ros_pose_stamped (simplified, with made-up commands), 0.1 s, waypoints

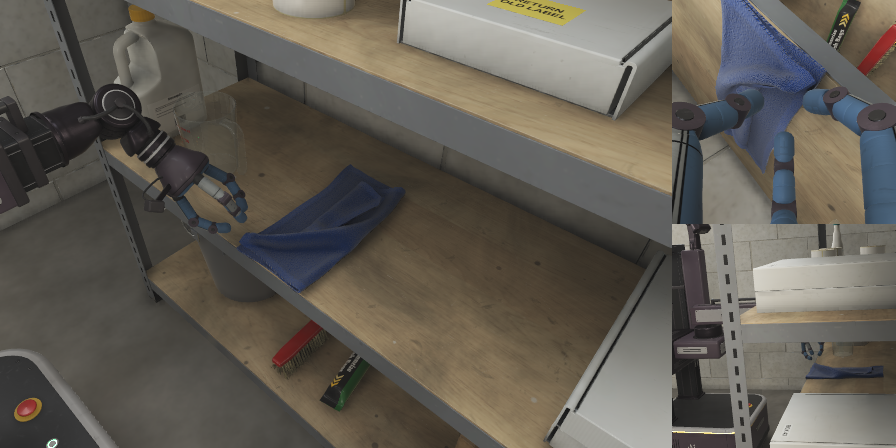R 606 -132 588, 35 -60 -72, 18 80 -58, 35, tips 0 -26 147, 22 13 147, -22 13 146. Camera 223 -709 1176, 55 50 -67, 67 -74 1
pose: {position: {x: 0.6060, y: -0.1316, z: 0.5884}, orientation: {x: 0.029, y: 0.926, z: -0.317, w: 0.201}}
gripper: {position: 0.0354}
thumb: {thumb_x: 0.0000, thumb_y: -0.0261, thumb_z: 0.1466}
index: {index_x: 0.0220, index_y: 0.0126, index_z: 0.1468}
middle: {middle_x: -0.0221, middle_y: 0.0129, middle_z: 0.1462}

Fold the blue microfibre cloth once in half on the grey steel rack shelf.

pose: {position: {x: 0.6268, y: -0.1398, z: 0.5984}, orientation: {x: 0.029, y: 0.927, z: -0.317, w: 0.201}}
gripper: {position: 0.0280}
thumb: {thumb_x: 0.0000, thumb_y: -0.0214, thumb_z: 0.1451}
index: {index_x: 0.0165, index_y: 0.0096, index_z: 0.1448}
middle: {middle_x: -0.0175, middle_y: 0.0103, middle_z: 0.1447}
